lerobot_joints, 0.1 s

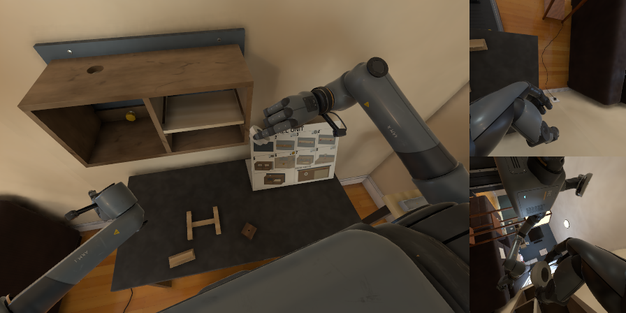R joints -9 56 20 122 145 -80 -97, 398 -202 533, 30 77 -56, -45 63 63, 30, tips 17 14 124, 26 76 125, 6 45 64, -14 43 56. L joints 16 47 -54 107 1 -87 -95, 532 309 266, 81 54 -24, 33 -7 94, 36, tips 17 -20 124, 26 -73 124, 6 -73 124, -13 -40 67. Torso joints 762. Base. Head -21 54. Camera 119 -26 868, 56 -21 -80, -35 -93 0
{"right_j1.pos": -8.6, "right_j2.pos": 55.9, "right_j3.pos": 20.1, "right_j4.pos": 121.7, "right_j5.pos": 145.3, "right_j6.pos": -79.7, "right_j7.pos": -96.9, "right_grip.pos": 31, "right_thumb_x.pos": 16.8, "right_thumb_y.pos": 14.2, "right_thumb_z.pos": 123.5, "right_index_x.pos": 26.2, "right_index_y.pos": 76.2, "right_index_z.pos": 124.7, "right_middle_x.pos": 5.6, "right_middle_y.pos": 44.7, "right_middle_z.pos": 63.6, "right_ring_x.pos": -13.6, "right_ring_y.pos": 43.2, "right_ring_z.pos": 56.4, "left_j1.pos": 16.4, "left_j2.pos": 47.4, "left_j3.pos": -54.3, "left_j4.pos": 106.7, "left_j5.pos": 1.0, "left_j6.pos": -87.1, "left_j7.pos": -95.0, "left_grip.pos": 38, "left_thumb_x.pos": 16.7, "left_thumb_y.pos": -20.2, "left_thumb_z.pos": 123.6, "left_index_x.pos": 25.9, "left_index_y.pos": -72.9, "left_index_z.pos": 124.5, "left_middle_x.pos": 5.6, "left_middle_y.pos": -72.9, "left_middle_z.pos": 124.5, "left_ring_x.pos": -13.1, "left_ring_y.pos": -40.0, "left_ring_z.pos": 66.8, "t1.pos": 762.0, "forward.pos": 0.0, "left.pos": 0.0, "turn_left.pos": 0.0, "pan.pos": -20.8, "tilt.pos": 53.5}

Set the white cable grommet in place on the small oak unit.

{"right_j1.pos": 3.6, "right_j2.pos": 53.9, "right_j3.pos": 15.0, "right_j4.pos": 120.6, "right_j5.pos": 145.5, "right_j6.pos": -79.3, "right_j7.pos": -89.6, "right_grip.pos": 15, "right_thumb_x.pos": 19.6, "right_thumb_y.pos": 34.8, "right_thumb_z.pos": 120.3, "right_index_x.pos": 24.2, "right_index_y.pos": 56.5, "right_index_z.pos": 120.5, "right_middle_x.pos": 5.6, "right_middle_y.pos": 44.3, "right_middle_z.pos": 63.9, "right_ring_x.pos": -13.5, "right_ring_y.pos": 43.3, "right_ring_z.pos": 56.4, "left_j1.pos": 16.4, "left_j2.pos": 47.5, "left_j3.pos": -54.3, "left_j4.pos": 106.8, "left_j5.pos": 1.1, "left_j6.pos": -87.1, "left_j7.pos": -95.1, "left_grip.pos": 37, "left_thumb_x.pos": 17.0, "left_thumb_y.pos": -19.6, "left_thumb_z.pos": 123.2, "left_index_x.pos": 25.7, "left_index_y.pos": -72.2, "left_index_z.pos": 124.5, "left_middle_x.pos": 5.6, "left_middle_y.pos": -73.1, "left_middle_z.pos": 124.1, "left_ring_x.pos": -13.2, "left_ring_y.pos": -40.2, "left_ring_z.pos": 66.3, "t1.pos": 761.2, "forward.pos": 0.0, "left.pos": 0.0, "turn_left.pos": 0.0, "pan.pos": -20.7, "tilt.pos": 53.5}
